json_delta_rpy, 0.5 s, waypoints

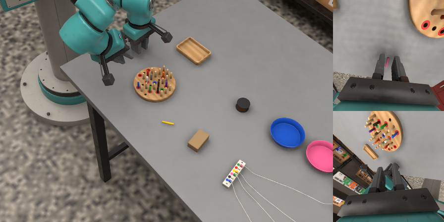R 697 -56 124, -1 64 -77, -34 -73 -60, 20. L 613 48 28, 1 -1 -100, 22 -97 1, 20. Camera 1395 -447 990, -45 36 -82, 57 82 5

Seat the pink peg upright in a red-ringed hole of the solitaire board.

{"right": {"position": {"x": -7.5, "y": 19.3, "z": 0.8}, "rotation": {"roll": -6.1, "pitch": -11.4, "yaw": 16.2}}, "left": {"position": {"x": -2.3, "y": 1.1, "z": -2.7}, "rotation": {"roll": 0.0, "pitch": 0.1, "yaw": 0.0}}}
